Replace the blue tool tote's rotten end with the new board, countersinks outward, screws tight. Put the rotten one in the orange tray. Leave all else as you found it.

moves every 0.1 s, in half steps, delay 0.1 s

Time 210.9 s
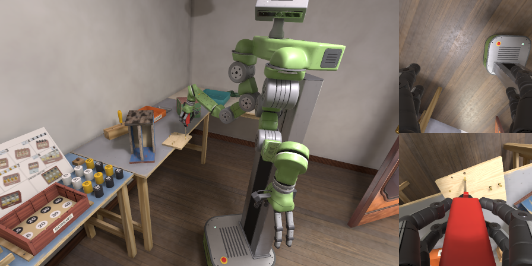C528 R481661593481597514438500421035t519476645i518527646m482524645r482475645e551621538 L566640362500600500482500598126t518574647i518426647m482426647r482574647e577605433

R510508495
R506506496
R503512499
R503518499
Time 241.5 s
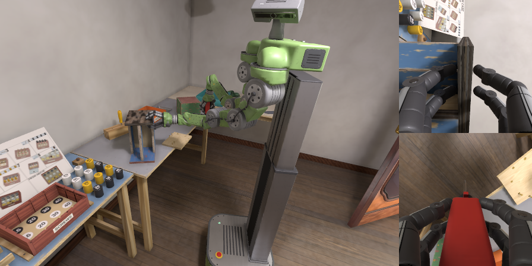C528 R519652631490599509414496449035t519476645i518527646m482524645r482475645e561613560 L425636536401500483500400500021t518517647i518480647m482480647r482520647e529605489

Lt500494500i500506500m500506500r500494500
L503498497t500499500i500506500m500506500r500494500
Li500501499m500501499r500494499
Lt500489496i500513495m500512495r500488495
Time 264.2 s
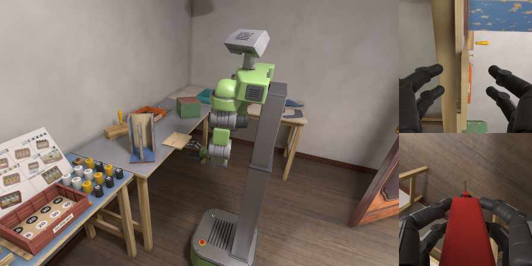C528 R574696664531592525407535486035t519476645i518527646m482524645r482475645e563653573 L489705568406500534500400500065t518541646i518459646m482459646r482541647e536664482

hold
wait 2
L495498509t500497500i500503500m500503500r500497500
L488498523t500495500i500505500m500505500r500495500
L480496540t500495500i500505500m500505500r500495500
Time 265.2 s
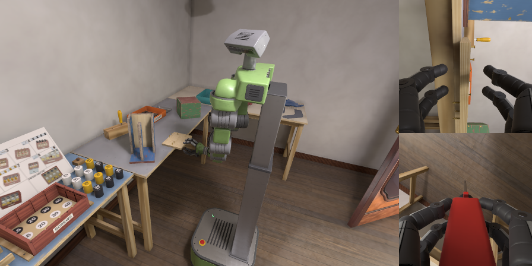C528 R574696664531592525407535486035t519476645i518527646m482524645r482475645e563653573 L481704579406499534501400500050t518533646i518467646m482466646r482534647e535661493

L452498515t500495500i500505500m500505500r500495500
L465498509t500495500i500505500m500505500r500495500
L480500503t500496500i500505500m500505500r500495500
L493498502t500496500i500505500m500505500r500495500
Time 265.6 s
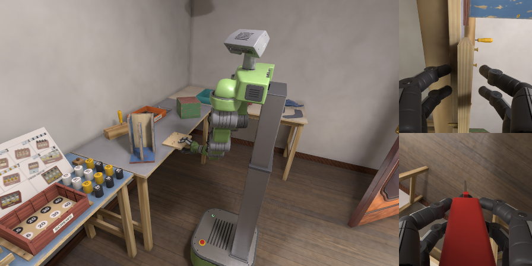C528 R574696664531592525407535486035t519476645i518527646m482524645r482475645e563653572 L472704582406500534500400500038t518526646i518472646m482472646r482528647e531659498

Lt500496500i500505500m500505500r500495500
R501496496 Lt500496500i500505500m500505500r500495500
Lt500496500i500505500m500505500r500495500
Lt500496500i500505500m500505500r500495500
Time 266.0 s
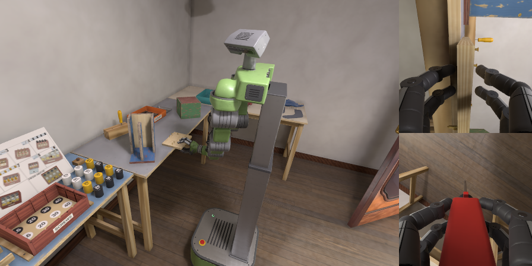C528 R574696664531592525407535486035t519476645i518527646m482524645r482475645e563653572 L471704582406500534500400500027t518521646i518478646m482478646r482522647e531659499

Lt500496500i500505500m500505500r500495500
Lt500496500i500505500m500505500r500494500
Lt500496500i500505500m500505500r500494500
Lt500496500i500505500m500505500r500494500
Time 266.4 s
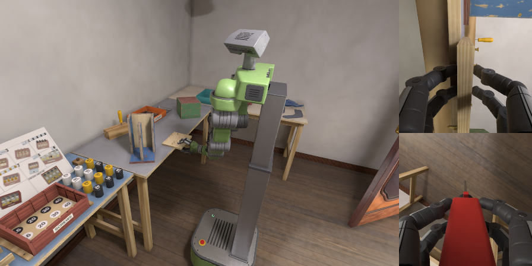C528 R574696664531592525407535486035t519476645i518527646m482524645r482475645e563653572 L471704582406500534500400500016t518516646i518484647m482484647r482516647e531659499

Lt500496500i500501500m500501500r500494500
Lt500496501i500499500r500499500
Lt500486494i500522490m500522490r500478489
Lt500473484i500542473m500542473r500460473
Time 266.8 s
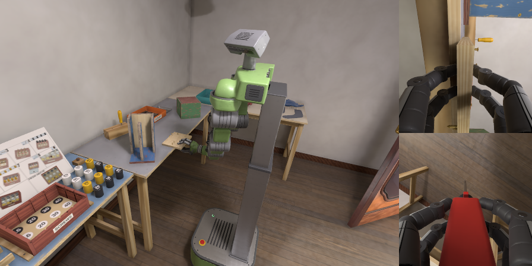C528 R574696664531592525407535486035t519476645i518527646m482524645r482475645e563653572 L472704582406500534500400500012t518512647i518484647m482484647r482513647e531659499

Lt500464473i500552456m500552456r500450457
Li500550457m500550457
Li500550458m500550458r500452458
L501498496
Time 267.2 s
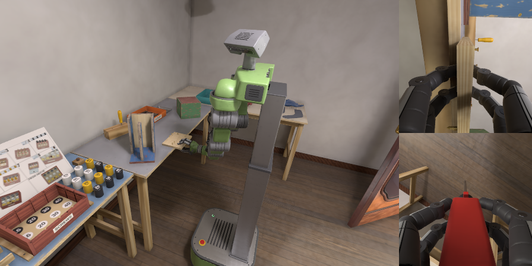C528 R574696664531592525407535486035t519476645i518527646m482524645r482475645e563653572 L471704582406500534500400500008t518511646i518487646m482487646r482511646e531659499

Lt500466475
hold
hold
hold
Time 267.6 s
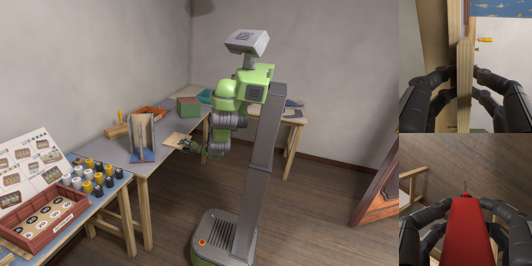C528 R574696664531592525407535486035t519476645i518527646m482524645r482475645e563653572 L471704582406500534500400500008t518511645i518487646m482487646r482511646e531659499

hold
hold
hold
hold
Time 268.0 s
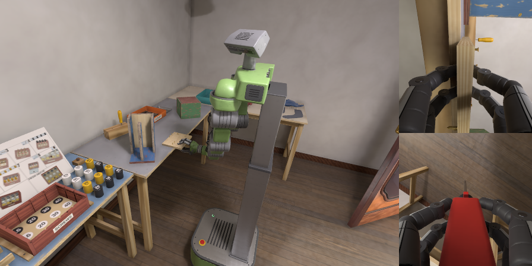C528 R574696664531592525407535486035t519476645i518527646m482524645r482475645e563653572 L471704582406500534500400500008t518511645i518487646m482487646r482511646e531659499

hold
L501468496
L501440496
L503422499
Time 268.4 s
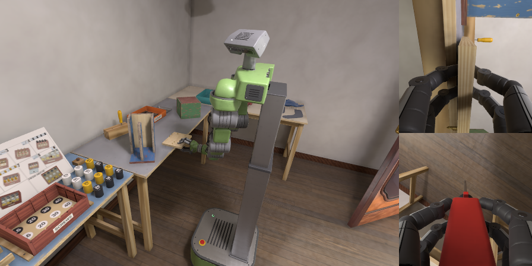C528 R574696664531592525407535486035t519476645i518527646m482524645r482475645e563653572 L471701582406501534499400501008t518511645i518487646m482487646r482510646e531659497

L501426498
L501450498
hold
hold
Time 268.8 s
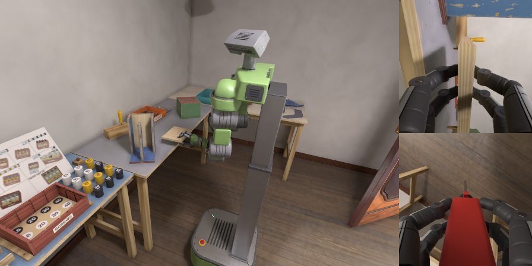C528 R574696664531592525407535486035t519476645i518527646m482524645r482475645e563653572 L471690582406501534499400501008t518511645i518487646m482487646r482510646e531660489

hold
hold
R501490496 L501490496e501492504
R501480496e499484502 L501480496e501480504
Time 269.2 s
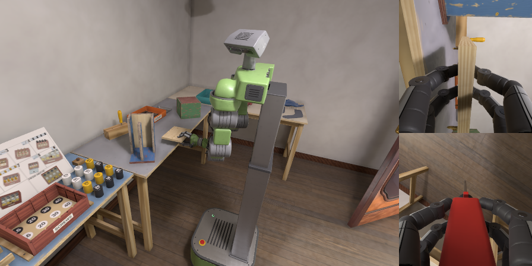C528 R574696664531592525407535486035t519476645i518527646m482524645r482475645e563653572 L471690582406501534499400501008t518511645i518487646m482487646r482510646e531660489

R501468496e499470502 L501468496e501466504
R501456498e499458502 L501456496e501456504
R501444498e499448502 L501444496e501450503
R501434498e499446504 L501436496e500450500
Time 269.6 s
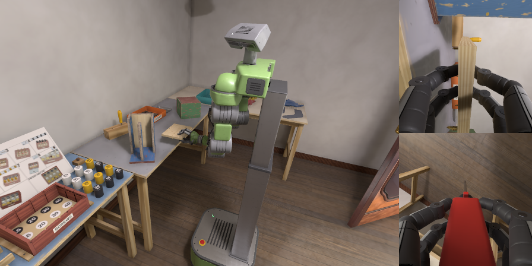C528 R574689664531592525407535486035t519476645i518527646m482524645r482475645e563648572 L471682582406501534499400500008t518511645i518487646m482487646r482510646e531654489

R501438496e499448504 L501440496e500452500
R501444496e499450502 L501446496e499452502
R501448496e499452502 L501450498e501452504
R501450498e499454502 L503450499e501454504
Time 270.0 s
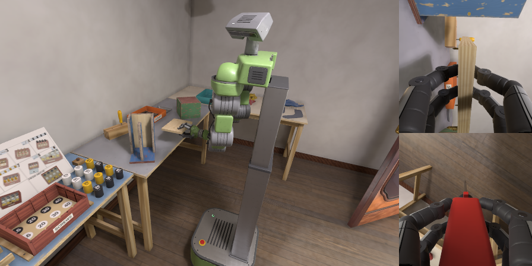C528 R574677664531592525407535486035t519476645i518527646m482524645r482475645e563637573 L471671582406501534499400500008t518511645i518487646m482487646r482510646e531643489

R501452498e499454502 L501452496e501456503
R501452496e499454502 L501454496e501454503
R501452496e500454500 L501454496e501454504
R501452496e499454502 L501452496e501454504
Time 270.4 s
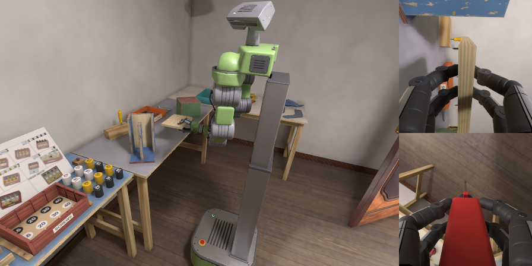C528 R574667664531592525407535486035t519476645i518527646m482524645r482475645e563627573 L471661582406501534499400500008t518511645i518487646m482487646r482510646e531634489

R501456496e499456502 L501456496i500549459r500452460e501454504
R501466496e500462500 L501466496e499458508
R501482496e500478500
hold
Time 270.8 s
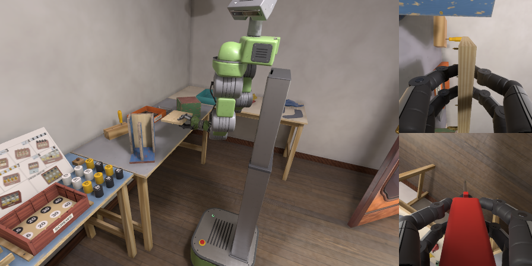C528 R574660664531592525407535486035t519476645i518527646m482524645r482475645e563618572 L471654582406501534499400500008t518511645i518487645m482487646r482510646e531624489

hold
L501494498
hold
hold
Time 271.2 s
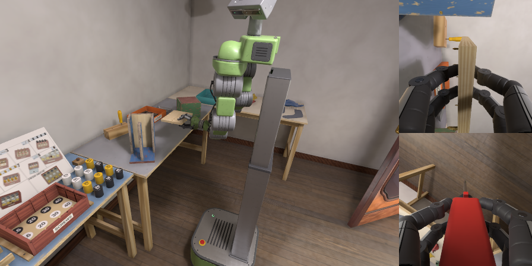C528 R574660664531592525407535486035t519476645i518527646m482524645r482475645e563617572 L471654582406501534499400500008t518511645i518487645m482487646r482510646e531623490

hold
hold
hold
hold
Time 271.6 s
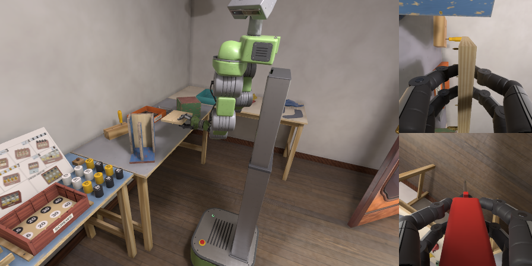C528 R574660664531592525407535486035t519476645i518527646m482524645r482475645e563617572 L471654582406501534499400500008t518511645i518487645m482487646r482510646e531623490

hold
hold
hold
hold
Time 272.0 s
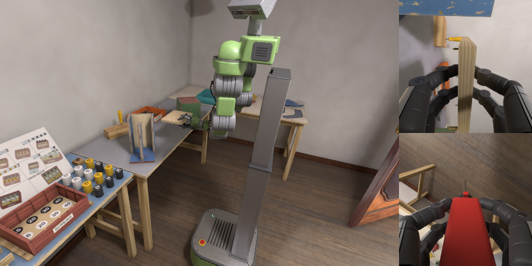C528 R574660664531592525407535486035t519476645i518527646m482524645r482475645e563617572 L471654582406501534499400500008t518511645i518487645m482487646r482510646e531623490

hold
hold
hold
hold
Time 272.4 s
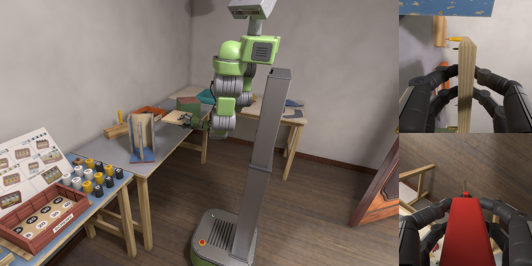C528 R574660664531592525407535486035t519476645i518527646m482524645r482475645e563617572 L471654582406501534499400500008t518511645i518487645m482487646r482510646e531623490

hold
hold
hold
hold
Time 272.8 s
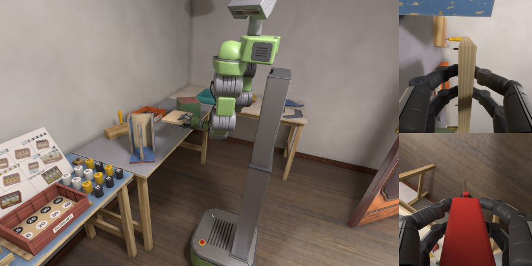C528 R574660664531592525407535486035t519476645i518527646m482524645r482475645e563617572 L471654582406501534499400500008t518511645i518487645m482487646r482510646e531623490

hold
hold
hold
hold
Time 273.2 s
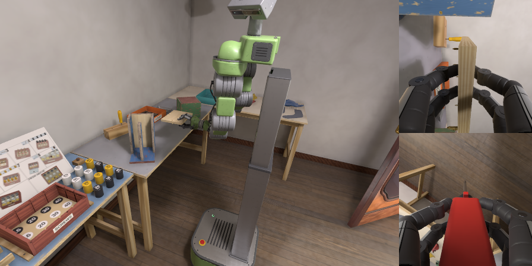C528 R574660664531592525407535486035t519476645i518527646m482524645r482475645e563617572 L471654582406501534499400500008t518511645i518487645m482487646r482510646e531623490

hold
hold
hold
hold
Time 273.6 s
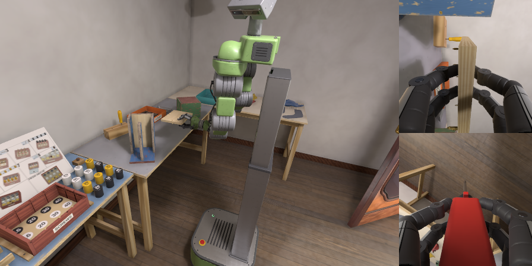C528 R574660664531592525407535486035t519476645i518527646m482524645r482475645e563617572 L471654582406501534499400500008t518511645i518487645m482487646r482510646e531623490

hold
R479492495499496502500
R452490492496492505500
R422488487495486509500 L501496496
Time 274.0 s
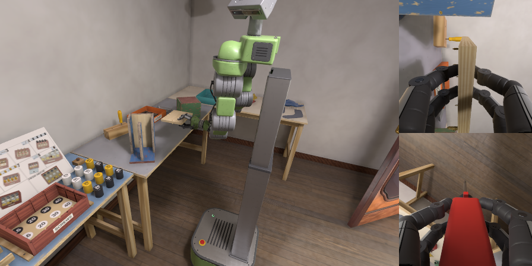C528 R571660664530592525407534484035t519476645i518527646m482524645r482475645e562617572 L471654582406501534499400500008t518511645i518487645m482487646r482510646e531623490

R403484485492482510500
R394480482492480510500
R393478479492480510500
R395474478494478511500
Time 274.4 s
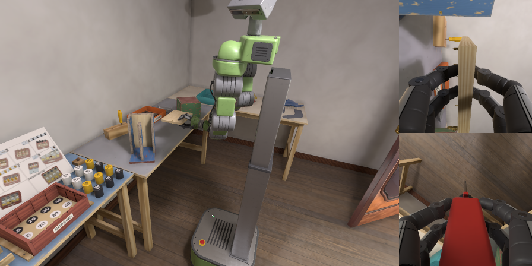C528 R550657661521595523408527471035t519476645i518527646m482524645r482475645e559616573 L471654582406501534499400500008t518511645i518487645m482487646r482510646e531623490

R397470474494478511500
R399466469494476511500
R400464465495476509500 L503494497504498501500
R403460464497476509500 L514482503504492501500
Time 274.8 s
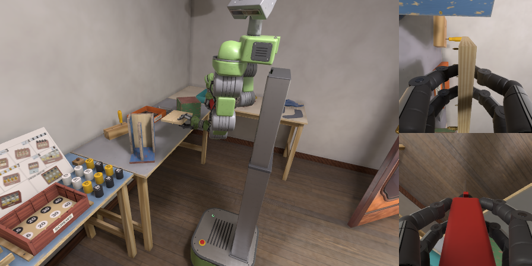C528 R528652655511597522413520455035t519476645i518527646m482524645r482475645e554613574 L471654582406501534499400500008t518511645i518487645m482487646r482510646e531623490

R403456462499474510500 L523466506503486503500
R406452460499472510500 L527446497503476503500t500465474i500549460m500550457r500453460
R408450459499474510500 L522434478503468503500
R411446458500474511500 L508432454504466501500
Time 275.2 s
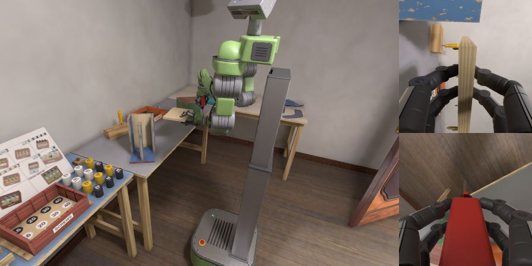C528 R508643648501598522422515439035t519476645i518527646m482524645r482475645e548610574 L475646582402499521501400499007t518511645i518487645m482487646r482510646e533621495

R412444454503472510500 L490438433504468501500
R414440451503470510500 L475446419503472503500
R418438450505470510500 L470454415503476503500
R422434451505472510500 L467460414501480504500
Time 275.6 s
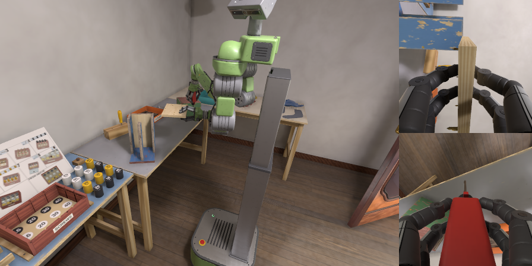C528 R489632639491597523435512425035t519476645i518526646m482524645r482475645e543606573 L473635568400498501502400498007t518511645i518487645m482487646r482510646e533619493

R426432453507472511500e475470493 L464464415501480504500e492506474
R428430451507470509500 L462466417502482505500
R431430450509470510500 L462470417503484503500
R431428448509470510500 L468476427501488503500
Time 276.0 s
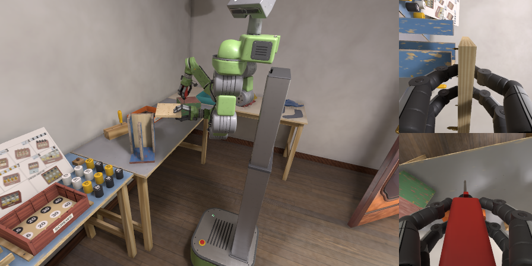C528 R472619629480595525452512413035t519476645i518527646m482524645r482475645e537600572 L465628551401497489503400498007t518511645i518487645m482487646r482510646e530620483

R432424446511470510500 L476480447501490503500
R434424447509470510500 L487488470
R436424446509472510500
R437426444509472510500
